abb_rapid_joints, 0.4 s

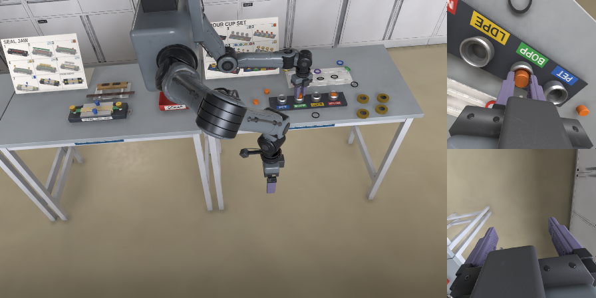R joints -40 122 7 130 -47 -3 142, 322 -382 234, 0 0 -100, 0 -100 0, 94. L joints 22 0 2 69 -13 -91 -57, 556 244 60, 0 -1 -100, -93 -37 0, 27. Torso joints 605. Base. Camera 205 -1089 1265, -3 64 -77, 100 -3 -6
T_ROB_R: MoveAbsJ [-40.1,121.7,7.3,129.5,-46.7,-2.5,142.0], vmax, fine, tool0;
T_ROB_R: g_MoveTo 94.0;
T_ROB_L: MoveAbsJ [22.1,0.3,2.4,68.7,-13.3,-90.9,-57.2], vmax, fine, tool0;
T_ROB_L: g_MoveTo 26.8;
Set_torso [604.6];
Set_base [0.0,0.0,0.0];

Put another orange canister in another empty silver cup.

T_ROB_L: MoveAbsJ [22.1,0.4,2.2,68.0,-13.3,-90.1,-57.2], vmax, fine, tool0;
T_ROB_L: g_MoveTo 21.0;
Set_base [0.2,0.0,0.0];
